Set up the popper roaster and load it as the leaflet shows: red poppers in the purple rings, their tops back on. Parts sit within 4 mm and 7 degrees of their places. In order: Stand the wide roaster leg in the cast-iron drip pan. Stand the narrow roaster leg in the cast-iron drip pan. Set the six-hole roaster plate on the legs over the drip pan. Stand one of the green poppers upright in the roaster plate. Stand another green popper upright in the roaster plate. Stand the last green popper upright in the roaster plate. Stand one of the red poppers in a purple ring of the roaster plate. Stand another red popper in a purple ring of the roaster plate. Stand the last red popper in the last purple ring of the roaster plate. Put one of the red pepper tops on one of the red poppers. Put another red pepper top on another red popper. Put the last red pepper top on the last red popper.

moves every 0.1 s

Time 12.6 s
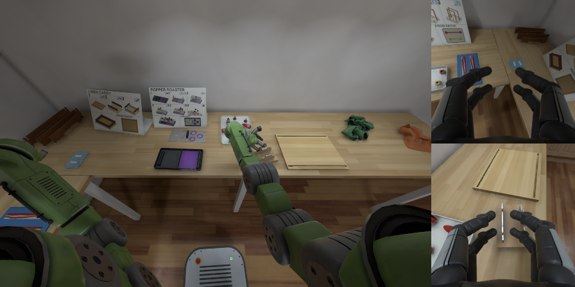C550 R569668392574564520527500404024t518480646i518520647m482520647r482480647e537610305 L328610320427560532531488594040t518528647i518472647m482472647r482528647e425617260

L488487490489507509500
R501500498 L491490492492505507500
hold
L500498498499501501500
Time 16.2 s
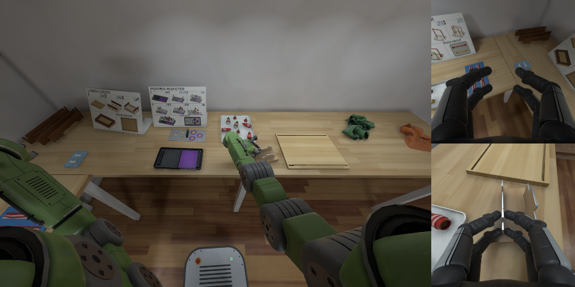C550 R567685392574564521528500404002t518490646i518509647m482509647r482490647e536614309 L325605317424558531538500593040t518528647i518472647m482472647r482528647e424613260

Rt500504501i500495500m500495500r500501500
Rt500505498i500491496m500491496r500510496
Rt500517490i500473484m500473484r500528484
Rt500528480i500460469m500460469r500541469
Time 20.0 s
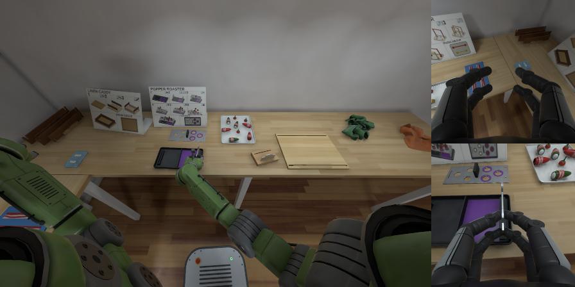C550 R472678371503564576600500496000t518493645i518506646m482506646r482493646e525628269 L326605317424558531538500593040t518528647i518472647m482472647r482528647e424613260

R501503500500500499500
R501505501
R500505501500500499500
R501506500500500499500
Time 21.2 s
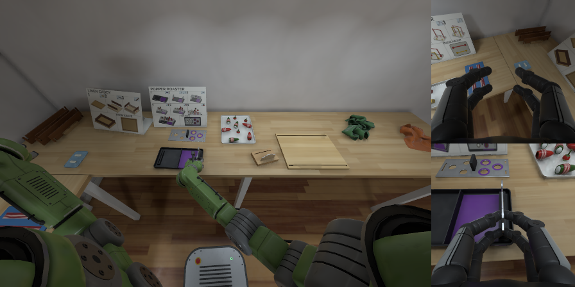C550 R472686372505565576600498496000t518493645i518506646m482506646r482493646e523629271 L326606317424558531538500593040t518528647i518472647m482472647r482528647e424613260

R501502499
hold
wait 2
Rt500516491i500475485m500476486r500525486
Rt500499500i500499500m500499500r500501500
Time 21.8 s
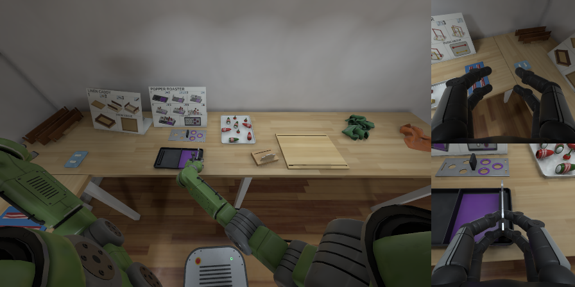C550 R472686372505564576600498496000t518493645i518506646m482506646r482493646e523629271 L326606317424558531538500593040t518528647i518472647m482472647r482528647e424613260

Ri500501500m500501500r500499500
Rt500499500i500501500m500501500r500499500
Rt500499499i500501499m500501499r500499499
R501500499t500498499i500502499m500502499r500498499
Rt500491500i500510500m500510500r500491500
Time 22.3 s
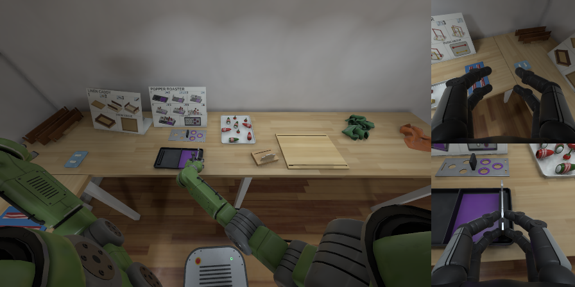C550 R472686372505565576600498496003t518490645i518509646m482509646r482489646e523629271 L326606317424558531538500593040t518528647i518472647m482472647r482528647e424613260

Rt500490501i500512500m500511500r500490500
Rt500493501i500509500
Ri500504500
Rr500499500
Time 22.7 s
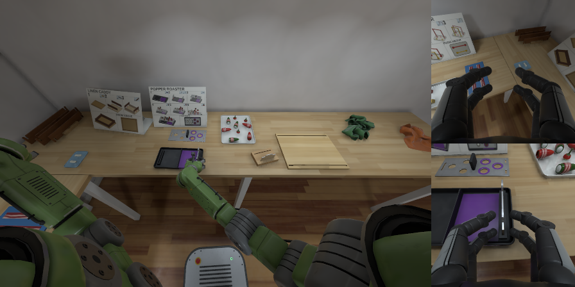C550 R472686372505565576600498496023t518480646i518520646m482519646r482480646e523629271 L326605317424558531538500593040t518528647i518472647m482472647r482528647e424613260

hold
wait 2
R501493499
R501483499
R502473499
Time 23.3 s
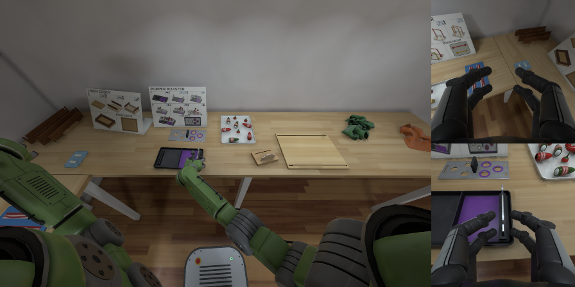C550 R472682372505564576600498496024t518480646i518520646m482520646r482480646e524629270 L326606317424558531538500593040t518528647i518472647m482472647r482528647e424613260

R504469499500501500500
R512471500500504500500
R524477501500509500500
R539484503501514500500
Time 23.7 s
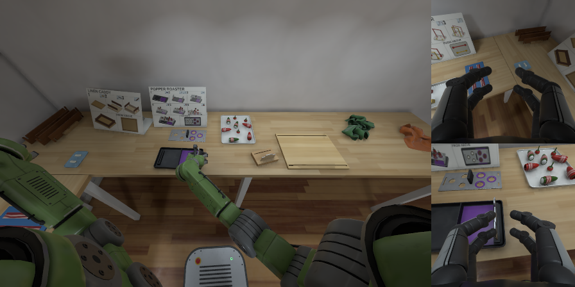C550 R479671372510564576599498488024t518480646i518520646m482520646r482480646e526627269 L326606317424558531538500593040t518528647i518472647m482472647r482528647e424613260

R552491504501518499500
R559495504502521499500
R561496504502522499500
R561496504502522499500
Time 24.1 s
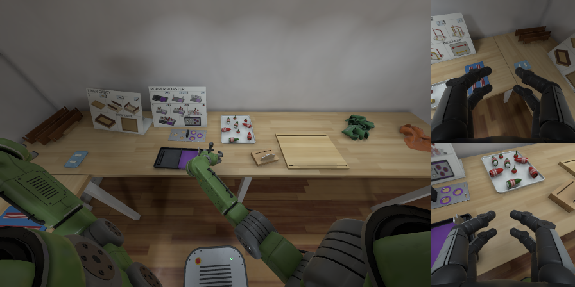C550 R502669374531563571592498461024t518480646i518520646m482520646r482480646e530627269 L326605317424558531538500593040t518528647i518472647m482472647r482528647e424613260

R561495504502522499500
R561496504502522499500
R561496504501522499500
R561496505501522499500
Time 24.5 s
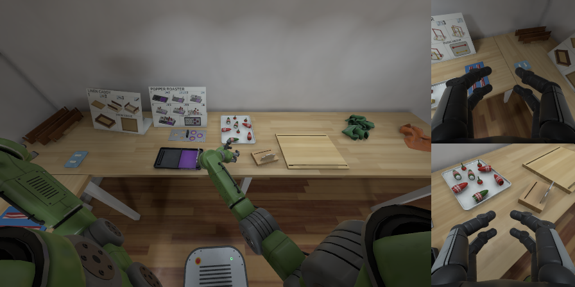C550 R527667376551561560577499436024t518480646i518520646m482520646r482480646e534627271 L325606317424558531538500593040t518528647i518472647m482472647r482528647e424613260

R562496505502522498500e506494515
R562496505502522498500e506493517
R561496504501521498500e506493520
R561496504501521499500
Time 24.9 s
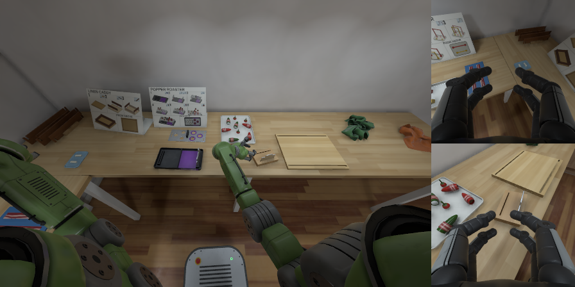C550 R552667377568559543554499416024t518480646i518520646m482520646r482480646e537625277 L325606317424558531538500593040t518528647i518472647m482472647r482528647e424614260

R561496505501521498500
R557498505501520498500
R549504504501517499500
R536509502501513499500
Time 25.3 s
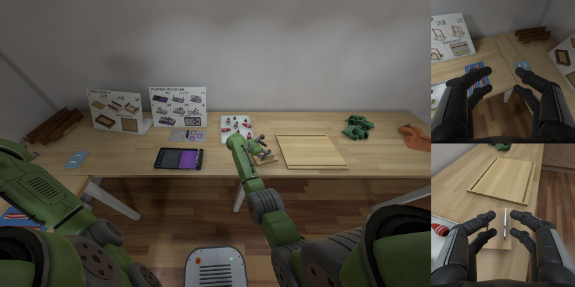C550 R574667379578558525531499405024t518480646i518520646m482520646r482480646e540623287 L325606317424558531538500593040t518528647i518472647m482472647r482528647e424614260

R520514500
R508513499
R502507498500501500500
hold
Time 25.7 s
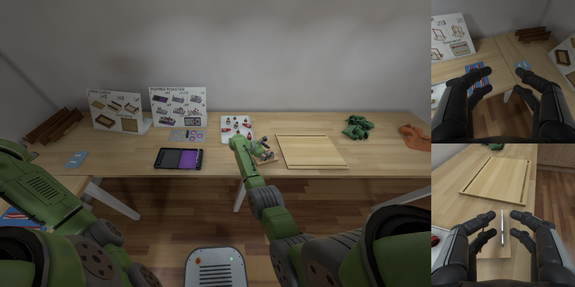C550 R577671379579557522527499404024t518480646i518520646m482520646r482480646e541623290 L325606317424557531538500593040t518528647i518472647m482472647r482528647e424614260

hold
R501500499
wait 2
R501500500
hold
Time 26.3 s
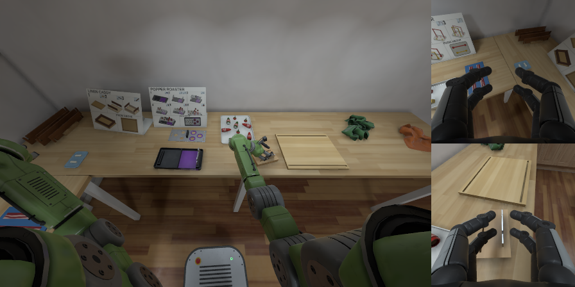C550 R577671379579557521526499404024t518480646i518520646m482520646r482480646e541623290 L325606317424558531538500593040t518528647i518472647m482472647r482528647e424614260

hold
hold
R501511499501499500500
R501521499
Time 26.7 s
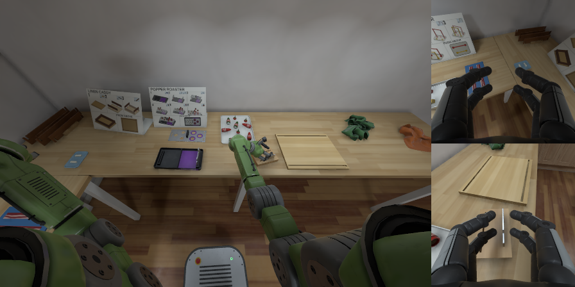C550 R577673379579557522527500404024t518480646i518520646m482520646r482480646e541623290 L325606317424558531538500593040t518528647i518472647m482472647r482528647e424614260

R501527499
R501526500
R501524499
R501519499
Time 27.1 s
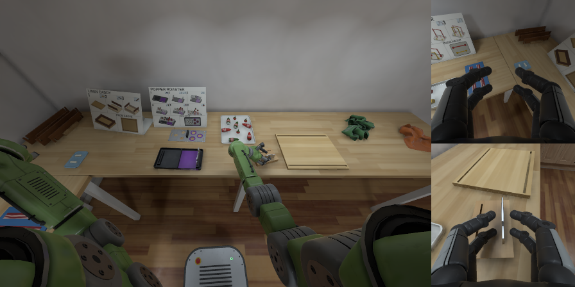C550 R577685379579557522527500404024t518480646i518520646m482520646r482480646e541625292 L325606317424558531538500593040t518528647i518472647m482472647r482528647e424614260

R500510499
hold
hold
hold
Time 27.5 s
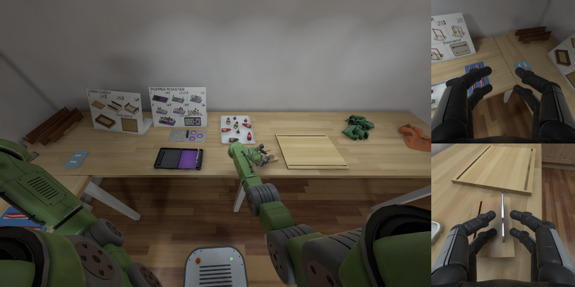C550 R577686379579557522527500404024t518480646i518520646m482520646r482480646e541626293 L325606317424558531538500593040t518528647i518472647m482472647r482528647e424614260

R501500499
Rt500502500i500498500m500499500r500502500
Rt500505500i500496500m500496500r500505500
hold
Rt500505500i500496500m500496500r500505500
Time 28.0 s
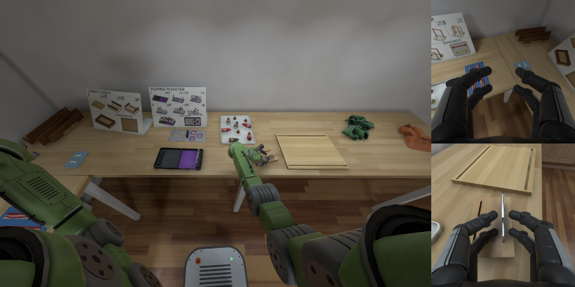C550 R577686379579557522527500404016t518484646i518517646m482517646r482484646e541626293 L325606317424558531538500593040t518528647i518472647m482472647r482528647e424614260

Rt500505500i500496500m500496500r500505500
Rt500505500i500496500r500505500
Rt500505500i500496500m500496500r500505500
Rt500505500i500496500m500496500r500505500
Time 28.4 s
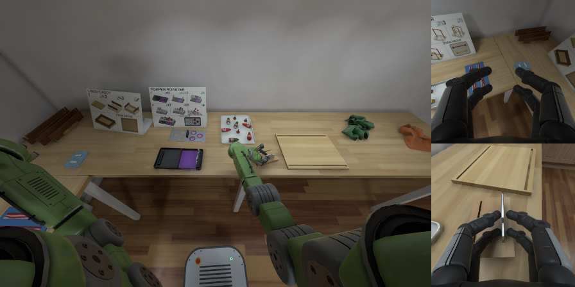C550 R577686379579557522527500404006t518490646i518513646m482513646r482489647e541626293 L325606317424558531538500593040t518528647i518472647m482472647r482528647e424614260

Rt500505500i500496500m500496500r500505500
Rt500504500i500496500m500496500r500505500
Rt500499500i500501500m500496500r500501500
Rt500506497i500491496m500492497r500509496
Rt500519489i500473485m500475486r500526484
Rt500530480i500460472m500462472r500540470
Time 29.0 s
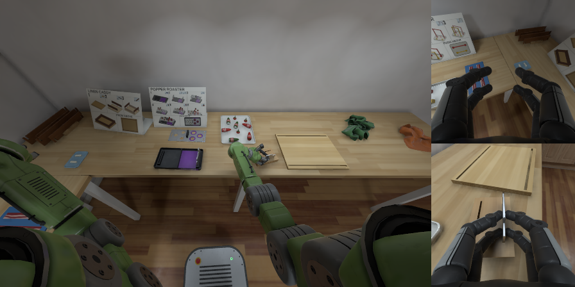C550 R577686379579557522527500404000t518494646i518510646m482509646r482493647e541626293 L325606317424558531538500593040t518528647i518472647m482472647r482528647e424614260

Rt500532478i500457467m500459468r500543465
Rt500531479i500458468
R501497498t500530479r500541467
R501488498
R501478499
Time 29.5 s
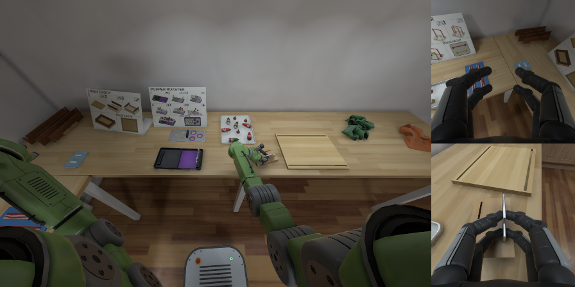C550 R577686379579557522527500404000t518496645i518509646m482508645r482495646e541626292 L325606317424558531538500593040t518528647i518472647m482472647r482528647e424614259

R500471499
R498469498500499500500
R490471496500497500500
R480475492500496500500
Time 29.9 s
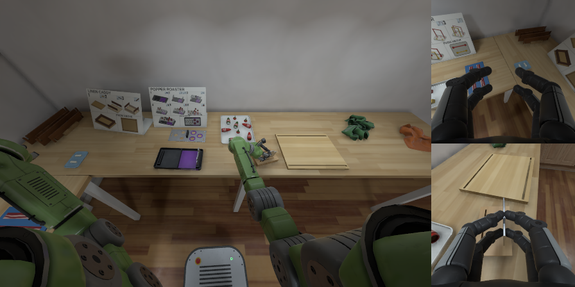C550 R575673379578558524530500404000t519496645i518509646m482508645r482495645e541624288 L325606317424557531538500593040t518528647i518472647m482472647r482528647e424614260

R465481488500493500500
R453487484500490499500
R446491482500488499500
R445492481500488500500
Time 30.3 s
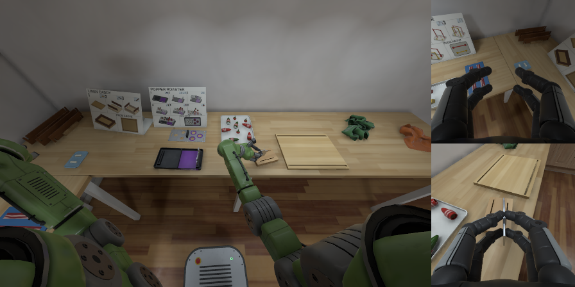C550 R557667373574557535542500409000t519496645i518509646m482508645r482495645e537625279 L325606317424558531538500593040t518528647i518472647m482472647r482528647e424614260

R444492482500488500500
R445492482500489500500
R445492482500489500500e488495487 Le500501501
R445492482500488500500
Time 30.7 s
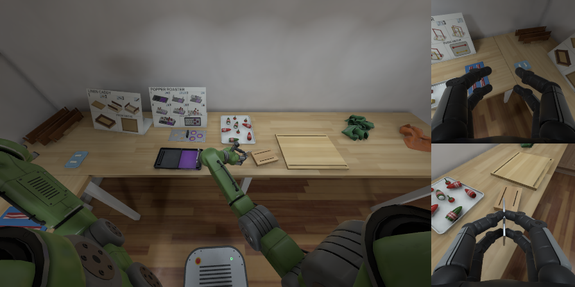C550 R537664368569557545555501416000t519496645i518509646m482508645r482495645e533625272 L325606317424558531538500593040t518528647i518472647m482472647r482528647e424614260

R444492482500488500500
R444492482500488500500
R444492482500488500500
R445492482500488500500
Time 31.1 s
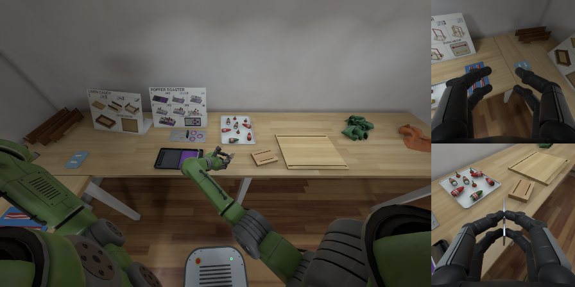C550 R511661360559557558570500428000t519496645i518509646m482508645r482495645e527624268 L325607317424558531538500593040t518528647i518472647m482472647r482528647e424614260

R445491482500488501500
R445491482499487501500
R445491482499487500500
R446492482500488500500
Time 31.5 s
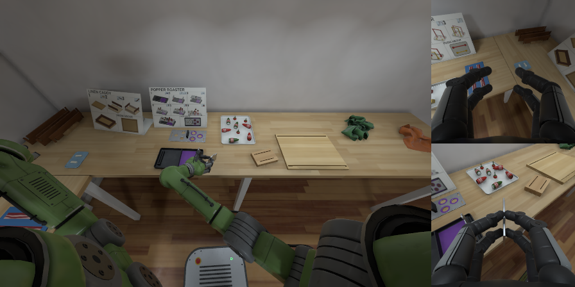C550 R488658353548557567581500442000t519496645i518509646m482508645r482495645e520622266 L326607317424558531538500593040t518528647i518472647m482472647r482528647e424614260

R451493484500489500500
R458493486500490501500
R469494489500493501500
R479496492500495501500
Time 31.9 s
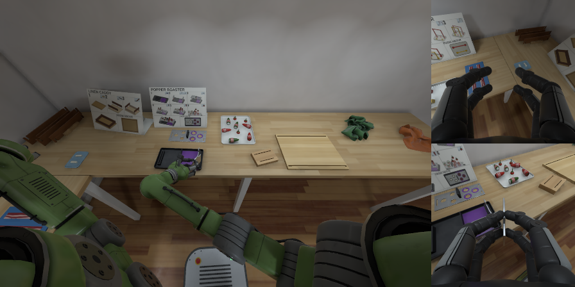C550 R470655348539557573588500453000t519496645i518509646m482508645r482495645e513620265 L326607318424558531538500593040t518528647i518472647m482472647r482528647e425614260

R490498496
hold
hold
hold
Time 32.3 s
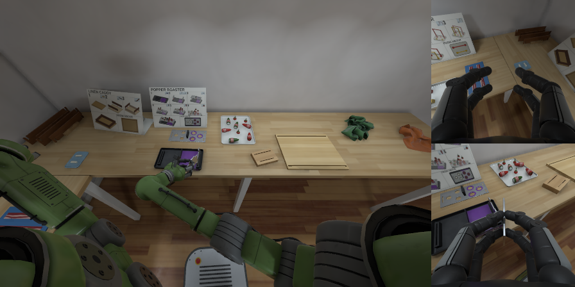C550 R467655347537557573589500455000t519496645i518509646m482508645r482495645e512620265 L326607318424558531538500593040t518528647i518472647m482472647r482528647e424614260

hold
hold
B505499506
B514498516
B526497528
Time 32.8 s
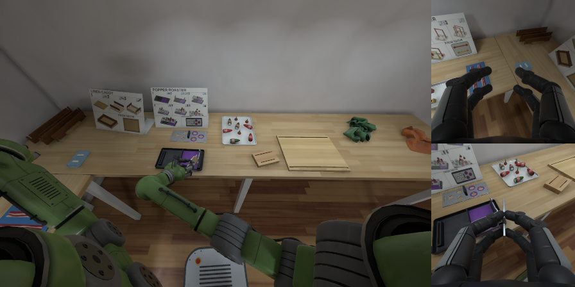C549 R467655348537557573589500455000t519496645i518509646m482508645r482495645e512620267 L326607318424557531538500593040t518528647i518472647m482472647r482528647e424615262

B536496537
B544495546
B550494554
B554494559
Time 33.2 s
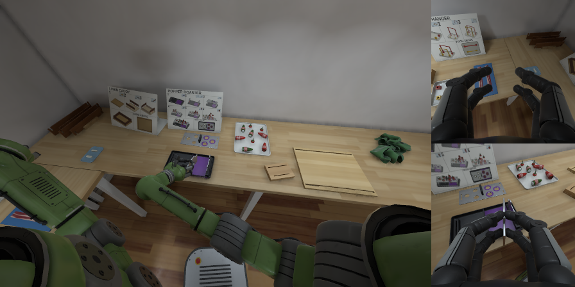C550 R466655348537557573589500455000t519496645i518509646m482508645r482495645e512620266 L326607318424557531538500593040t518528647i518472647m482472647r482528647e424614261

B557494561
Rt500529480i500457467m500459468r500540468 B556495561
B554495558
B549495553
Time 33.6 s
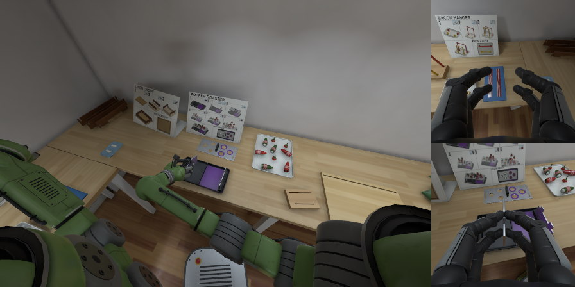C550 R466655347537557573589500455000t519496645i518509646m482508645r482495645e511620268 L325607317424558531538500593040t518528647i518472647m482472647r482528647e423614261

B543495546
B535496538
B526497528
B514498516
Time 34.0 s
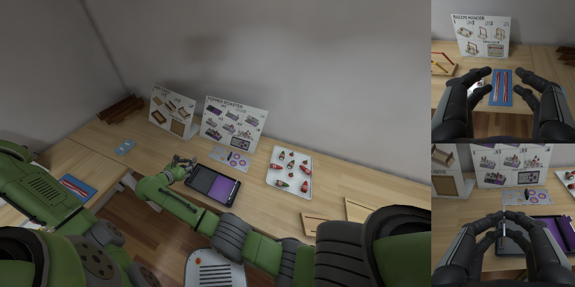C550 R466655346537557573589500455000t519496645i518509646m482508645r482495645e512620263 L326607317424558531538500593040t518528647i518472647m482472647r482528647e424614258

hold
hold
hold
hold
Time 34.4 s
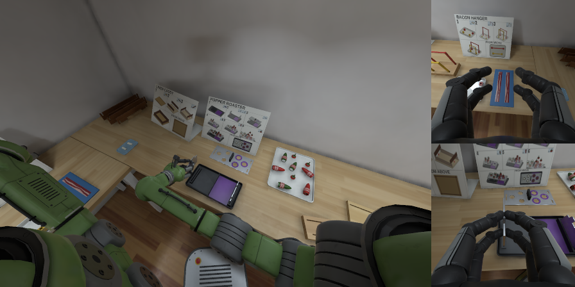C550 R467655347537557573589500455000t519496645i518509646m482508645r482495645e512620265 L326607317424557531538500593040t518528647i518472647m482472647r482528647e425615260

hold
hold
hold
hold
